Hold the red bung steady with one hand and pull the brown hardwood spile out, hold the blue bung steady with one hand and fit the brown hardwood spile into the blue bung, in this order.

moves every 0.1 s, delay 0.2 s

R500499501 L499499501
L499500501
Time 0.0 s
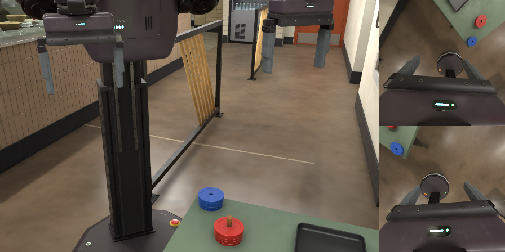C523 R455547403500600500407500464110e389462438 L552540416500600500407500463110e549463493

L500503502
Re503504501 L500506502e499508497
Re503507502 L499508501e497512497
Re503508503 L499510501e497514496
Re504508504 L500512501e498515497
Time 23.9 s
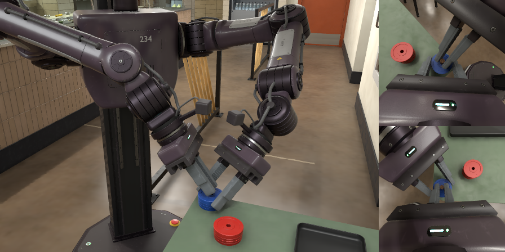C523 R513597396556582486477500403009e405514425 L510601395436570468456500590050e568528492

R500499501
R500497501
hold
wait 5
R499498501500500499520 L499502501501500499534
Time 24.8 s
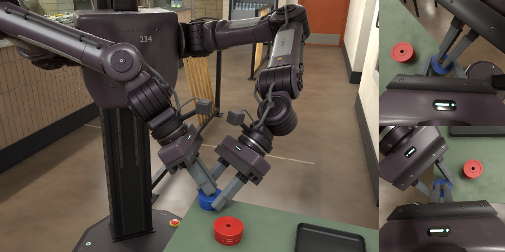C523 R513597396555582487477500403008e405514425 L510601395436570468456500590050e568528492

R499499501 L499500501
hold
L499499501
hold
R498499501 L500497502
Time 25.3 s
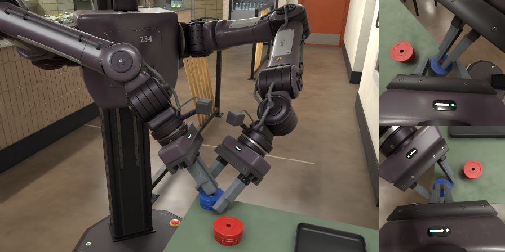C523 R513596396556582487477500403022e405514425 L510601395436571469456499590077e568527492

R495492502 L504491503
R491482503 L509482505
R484471504e486485508 L514472509
R479463506 L519465512
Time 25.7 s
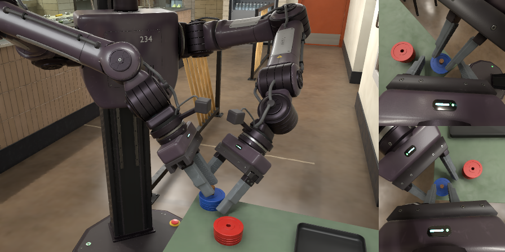C523 R512594397556582487477500403028e402512426 L512599396436571469455500590084e569525494

R475459507 L523460513
R474460506 L523461513500500500500
R477467505 L519468511
R482477504e486491509 L514476508500500500500
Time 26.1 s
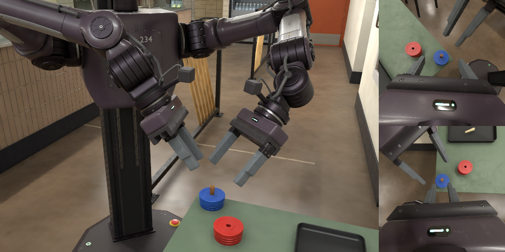C523 R503578399556581486476500403028e390505431 L521583401437570468455500589084e572519503

R490487503 L507487504
hold
hold
hold
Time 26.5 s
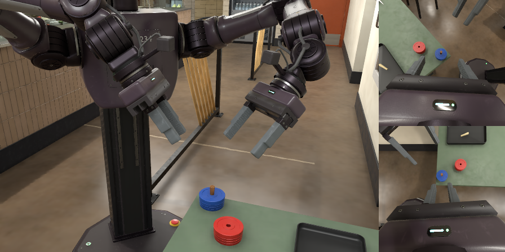C523 R497569400556582487477500403028e385502434 L526575404437570468455500589084e573517507

L499499501
hold
hold
R499499501
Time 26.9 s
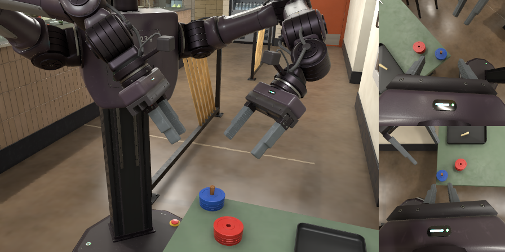C523 R497569400556582487477500403028e386502434 L526575403437570468455500589084e573517506

hold
hold
hold
hold
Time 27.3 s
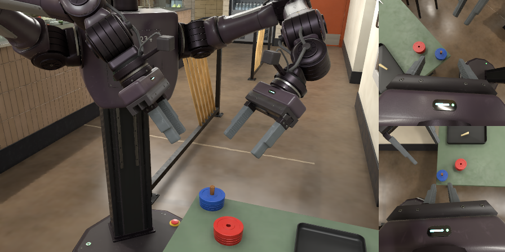C523 R497569400556582487477500403028e386502434 L526575403437570468455500589084e573517506

hold
hold
hold
hold
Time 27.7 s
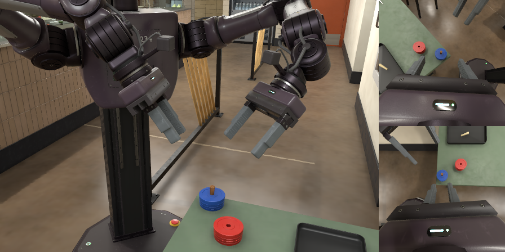C523 R497569400556582487477500403028e386502434 L526575403437570468455500589084e573517506

done
